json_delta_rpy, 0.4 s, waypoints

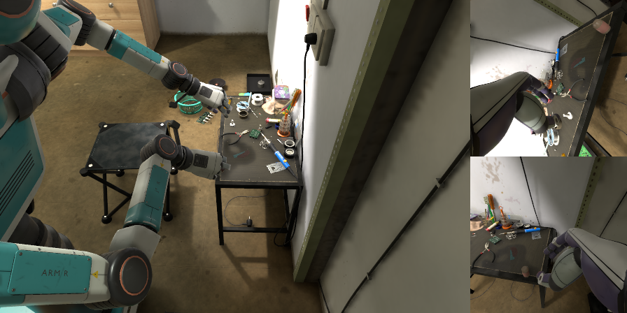R 405 325 531, 10 57 -82, 99 -17 0, 38, tips 15 21 122, 24 74 123, 6 74 123, -9 31 78, -18 32 70. L 409 595 521, 32 38 -87, -89 44 -13, 33, tips 15 -23 122, 24 -72 123, 6 -72 123, -9 -32 78, -18 -32 70. Camera 486 -317 1223, -2 70 -72, 100 2 0

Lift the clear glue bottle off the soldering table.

{"right": {"position": {"x": 9.1, "y": 22.1, "z": -42.7}, "rotation": {"roll": 15.4, "pitch": -2.5, "yaw": 6.1}, "thumb": {"thumb_x": 0.2, "thumb_y": 0.0, "thumb_z": -0.2}, "index": {"index_x": 0.1, "index_y": 0.2, "index_z": 0.1}, "middle": {"middle_x": 0.5, "middle_y": 0.2, "middle_z": 0.2}, "ring": {"ring_x": -0.9, "ring_y": 0.2, "ring_z": -0.4}, "little": {"little_x": 0.7, "little_y": 0.2, "little_z": 0.3}}, "left": {"position": {"x": 35.5, "y": 41.6, "z": -41.1}, "rotation": {"roll": -18.8, "pitch": 14.5, "yaw": 9.0}, "grip": 0.35, "thumb": {"thumb_x": 0.5, "thumb_y": 0.0, "thumb_z": -0.8}, "index": {"index_x": -0.3, "index_y": 0.8, "index_z": -0.5}, "middle": {"middle_x": 0.6, "middle_y": 0.0, "middle_z": 0.5}, "ring": {"ring_x": -0.1, "ring_y": 0.0, "ring_z": -0.4}, "little": {"little_x": 0.7, "little_y": -0.3, "little_z": 0.5}}}
